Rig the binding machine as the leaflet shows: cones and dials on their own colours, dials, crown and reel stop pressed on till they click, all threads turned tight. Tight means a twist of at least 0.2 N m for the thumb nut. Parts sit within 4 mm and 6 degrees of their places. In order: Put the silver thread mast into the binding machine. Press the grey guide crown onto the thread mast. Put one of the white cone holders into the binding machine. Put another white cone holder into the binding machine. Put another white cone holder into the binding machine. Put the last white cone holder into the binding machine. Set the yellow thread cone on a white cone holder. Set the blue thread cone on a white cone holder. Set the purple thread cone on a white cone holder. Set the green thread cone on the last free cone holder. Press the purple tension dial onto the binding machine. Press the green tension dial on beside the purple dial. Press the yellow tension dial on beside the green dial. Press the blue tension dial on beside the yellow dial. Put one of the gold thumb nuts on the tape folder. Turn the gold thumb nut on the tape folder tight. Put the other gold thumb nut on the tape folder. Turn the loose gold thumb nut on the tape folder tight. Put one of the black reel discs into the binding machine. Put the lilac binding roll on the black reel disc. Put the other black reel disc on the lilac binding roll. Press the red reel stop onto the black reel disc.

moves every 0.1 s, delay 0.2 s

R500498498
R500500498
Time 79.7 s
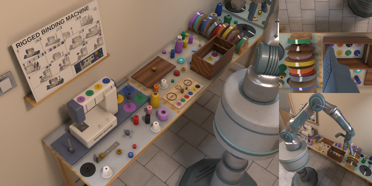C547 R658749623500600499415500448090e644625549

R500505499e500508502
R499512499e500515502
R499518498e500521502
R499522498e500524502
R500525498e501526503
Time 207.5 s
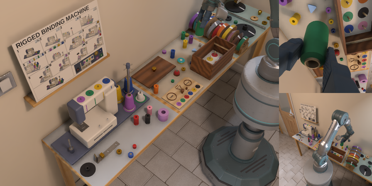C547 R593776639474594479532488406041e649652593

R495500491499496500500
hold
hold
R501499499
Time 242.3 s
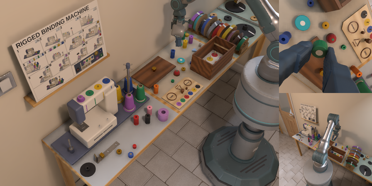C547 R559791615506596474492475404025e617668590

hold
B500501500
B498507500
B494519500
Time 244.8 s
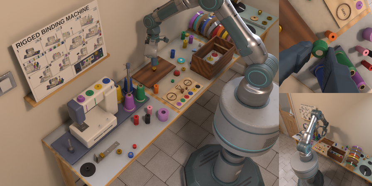C547 R521791572505597474493475404025e581668548

R485477470509499513500
R480470459509499515500
R477465452508499515500
R475464449507499512500
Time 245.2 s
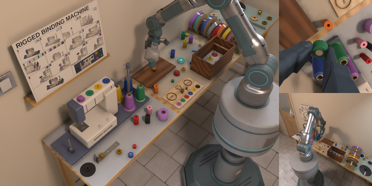C547 R515783561489598485497485401025e587657536

R475464448505498508500
R474466448504498505500
R472467449503497504500
R466473451501496503500
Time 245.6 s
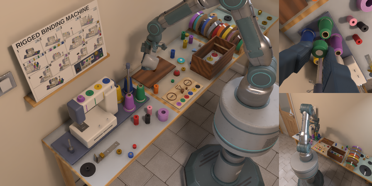C547 R506770542477597494501494400025e593651524

R458479454500494502500
R450488459499493501500
R445494463499492501500
R442498467498491501500
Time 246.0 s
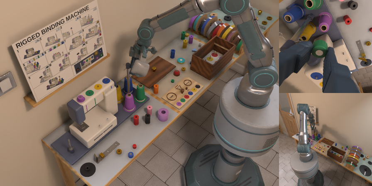C547 R490760523475597495507496400025e591651515

R442500468499491501500
R441502469499491501500
R442503470500491501500
R446505473500491501500
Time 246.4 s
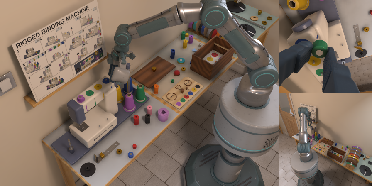C547 R466760509476597491519495402025e574663511

R453507477500492501500
R467507484499495501500
R480505491499497501500
R492501496
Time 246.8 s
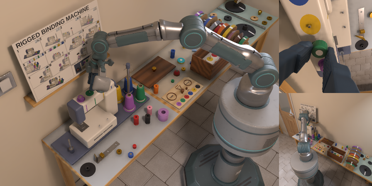C547 R444763498478597488530495405025e555685507

hold
hold
hold
hold
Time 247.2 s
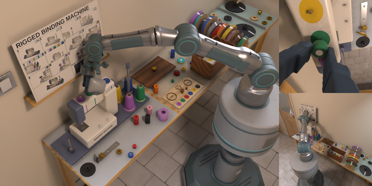C547 R440764496477597487532495405025e550694506

hold
R503498501
R504498501
hold
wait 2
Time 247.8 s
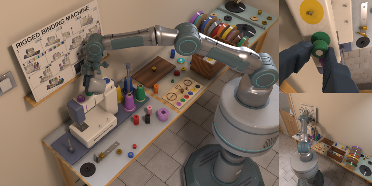C547 R441764497477597487532495405025e551693506

R502504500
R502510501499500500500
R502515501
R501516501
R502516500
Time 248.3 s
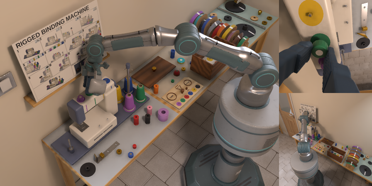C547 R441766497478597487532494405025e550694507

R503514501
R503514501500500500500
R503513501
R503510501
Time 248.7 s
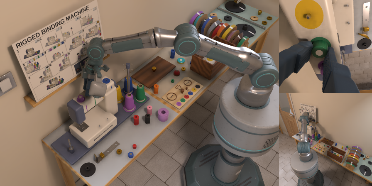C547 R440770497476596486532494405025e550695507

R503506501
R503501501
R504498501
R504497501
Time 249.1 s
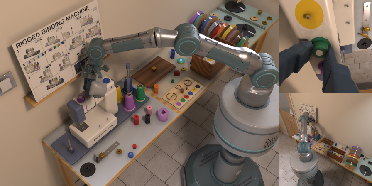C547 R440770497476596486532494405025e550695507

hold
hold
R503498500500500500500
hold
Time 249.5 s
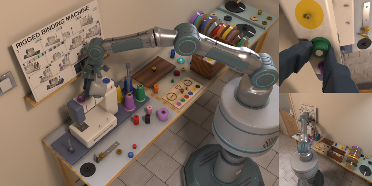C547 R440770497477596486532494406025e550694507

hold
hold
R502498500
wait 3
R502498500500500500511
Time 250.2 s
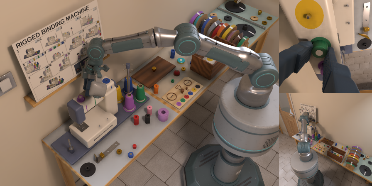C547 R440770497477596486532494406025e550694507

hold
hold
hold
R503497500
R505491500
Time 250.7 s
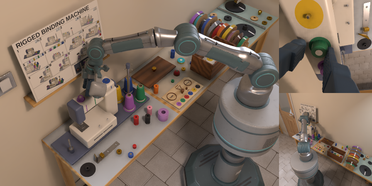C547 R440770497477596486532494406036e550694507

R510484502
R519479508501500499500
R529478516501498498508
R540481527502496498500
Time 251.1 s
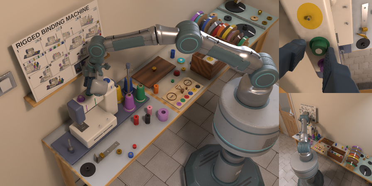C547 R442766498477596486532494405036e552691507

R548485536503495497515
R552490541503494496500
R552493542503493495500
R552496543504493495500
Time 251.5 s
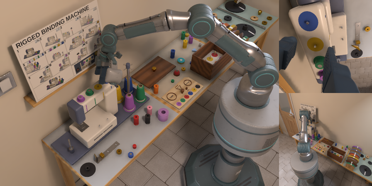C547 R461759512481597488538496408051e566671513

R552496544504493495500
R552498545504493495500
R550500545503493495500
R548504545503494495500
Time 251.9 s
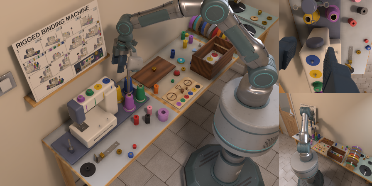C547 R482758529488599491547498412051e578660519

R545507546503494495500
R542512549504495495500
R539516551504495495500
R538519553504495495500
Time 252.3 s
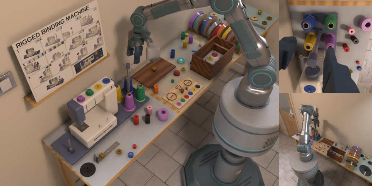C547 R499760546493600493554498416051e585656524

R537520553504495495500
R537520553504496495500
R537520553505496495500
R537520553505495495500
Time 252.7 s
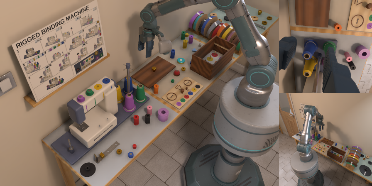C547 R516769570500600498560498420051e589656534

R536520553504495496500
R536520554504496496500
R536520554504496496500
R536520553505495496500
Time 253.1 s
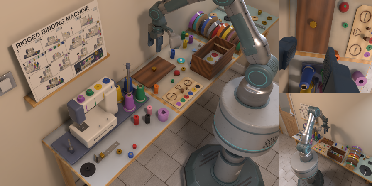C547 R529777589505600502565498424051e590658541

R536519553505495496500
R536519554504496495500
R535520554504496495500
R535520554504495496500
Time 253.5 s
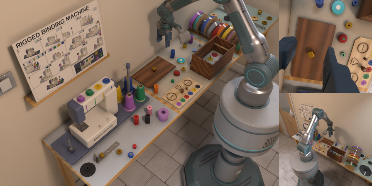C547 R544785610510599508570498429051e592662552

R536520554505495496500
R537520554505496496500
R535520554505496496500
R535519554504495496500
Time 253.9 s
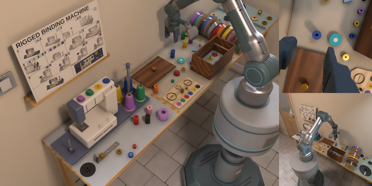C547 R558794632516598513574497433051e594669564

R535520554504495496500
R535520554505496496500
R535520554505496496500
R534520554505495496500
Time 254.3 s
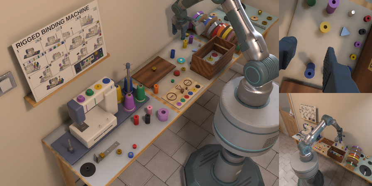C547 R574804656520596519579496438051e599681580

R533520553504495496500
R529519549504496496500
R523517543504497497500
R515513530504498498500
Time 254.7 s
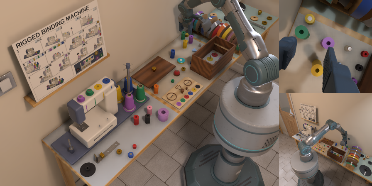C547 R588812678524594524582494443051e604694591

R509508519
R503502508
hold
hold
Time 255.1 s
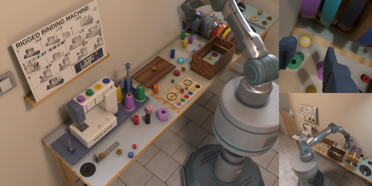C547 R593817687525593527583494445051e606702596

R499499499
R499500500
R499505502
R498510505
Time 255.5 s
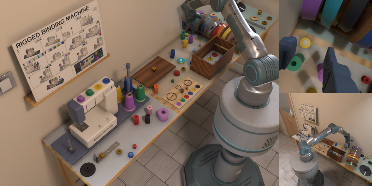C547 R592817687525593528583494445051e606702596

R498518508501499500500
R498522510
R501522508
R503519507
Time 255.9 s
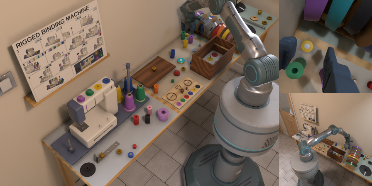C547 R592822690525593528583494445051e605707598

R504515505
R504512503500500500488
R502506501
R500501500501500500477
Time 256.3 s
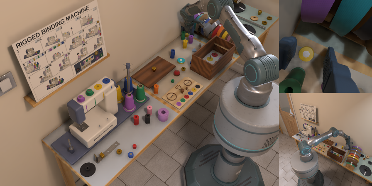C547 R593830693525593528584494445051e605716600

R498498500
hold
hold
R500499499500500500485
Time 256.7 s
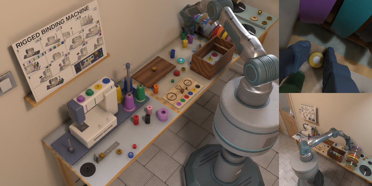C547 R593832694525593529583495445028e605718601

hold
hold
hold
hold
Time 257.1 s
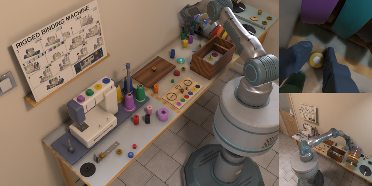C547 R593832694525593529583495445025e605719601

hold
hold
hold
R499499497
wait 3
R500492498
R500484497
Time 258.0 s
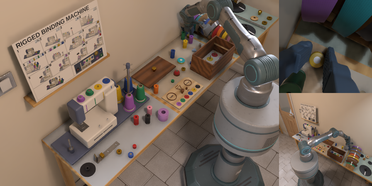C547 R592832693525593529583494445025e605718601

R500473494501500502500
R500466490502501503500
R496460484502500502500
R491459477501499501500
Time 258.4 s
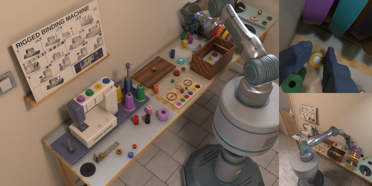C547 R592825692523593529584496445025e605713599

R481461467500497499500
R474463459499496498500
R467467454498494498500
R465471452498493498500
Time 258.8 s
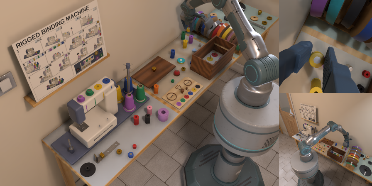C547 R585807679522592532585498448025e604690589

R464474452498493498500
R464475452499493498500
R463475452499493499500
R463475451498493499500
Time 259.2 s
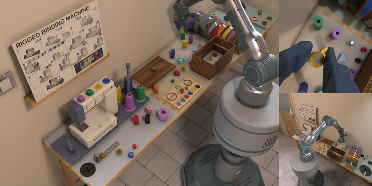C547 R573798663521592533589495456025e599680579

R464475451498492499500
R464475452498492499500
R464475452498493498500
R464475452497493497500
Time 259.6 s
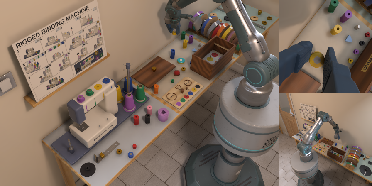C547 R558788643519592534594493466025e594670566

R464475452496493497500
R465475453495493496500
R468478457494493495500
R473482463494494494500
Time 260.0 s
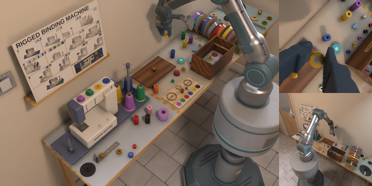C547 R543778624520593532596488476025e590664553

R482486474496496495500
R490491484497498497500
R496495493
hold
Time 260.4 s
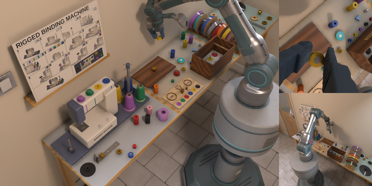C547 R533771611525593528596479484025e586663546

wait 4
R502499500
hold
hold
R502498500
hold
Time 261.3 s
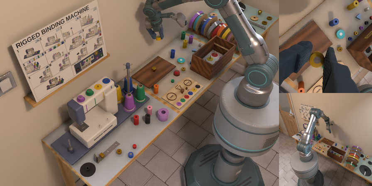C547 R532771610525593527596479484025e585663546

B500501500
B498507500
B495519500
B491533500
B487545500
B484554500
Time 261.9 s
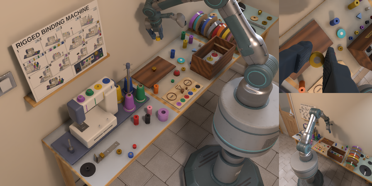C547 R531771608525593527596479484025e583663543

B483560500
B482562500
B482561500
B483557500
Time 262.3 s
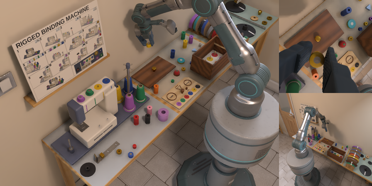C547 R516770592525593527596479484025e568663527

B486550500
B489539500
B493526500
B497512500
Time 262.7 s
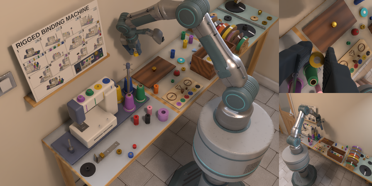C547 R499770573525593527596479484025e552663509

hold
hold
hold
hold
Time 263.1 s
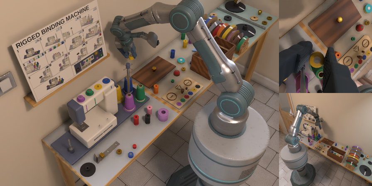C547 R494771568525593527596479484025e547663504

hold
hold
hold
R499495496501499501500
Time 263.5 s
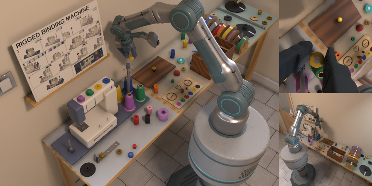C547 R494770568525593527596479484025e547663504

R496490491502498503500
R491481483503496505500
R487474476504494507500
R482469467504493508500
R479469459504492508500
